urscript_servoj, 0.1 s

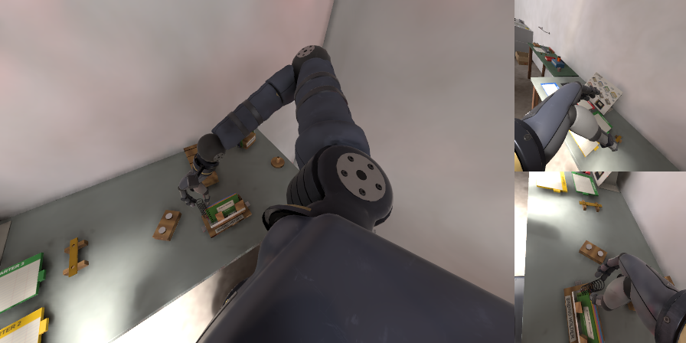R joints 106 63 -132 128 64 -37 51, 404 -191 975, -24 10 -96, 88 45 -17, 33, tips 15 23 124, 24 70 125, 6 71 126, -10 40 65, -21 39 59. L joints 2 38 69 141 79 -92 66, 360 400 1288, 66 -62 -43, -73 -66 -17, 96, tips 15 12 123, 21 -106 124, 4 -106 125, -13 -107 122, -28 -104 102. Torso joints 785. Base. Head -57 52. Camera 91 -63 1489, 34 -52 -78, -84 -54 0
servoj([1.8488, 1.1078, -2.2967, 2.2295, 1.1232, -0.6483, 0.8926]) # right
rq_move(169) # right
set_thumb([0.015, 0.023, 0.124]) # right
set_index([0.024, 0.070, 0.125]) # right
set_middle([0.006, 0.071, 0.126]) # right
set_ring([-0.010, 0.040, 0.065]) # right
set_little([-0.021, 0.039, 0.059]) # right
servoj([0.0362, 0.6675, 1.1970, 2.4553, 1.3810, -1.6127, 1.1476]) # left
rq_move(0) # left
set_thumb([0.015, 0.012, 0.123]) # left
set_index([0.021, -0.106, 0.124]) # left
set_middle([0.004, -0.106, 0.125]) # left
set_ring([-0.013, -0.107, 0.122]) # left
set_little([-0.028, -0.104, 0.102]) # left
set_torso([0.785])
set_base([0.000, 0.000, 0.0000])
set_head([-0.9976, 0.9023])

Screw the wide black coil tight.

servoj([1.8943, 1.1110, -2.3657, 2.1519, 1.4654, -0.4990, 0.3498]) # right
rq_move(168) # right
set_thumb([0.015, 0.022, 0.124]) # right
set_little([-0.021, 0.040, 0.059]) # right
set_base([0.000, 0.000, 0.0002])
set_head([-0.9958, 0.9014])
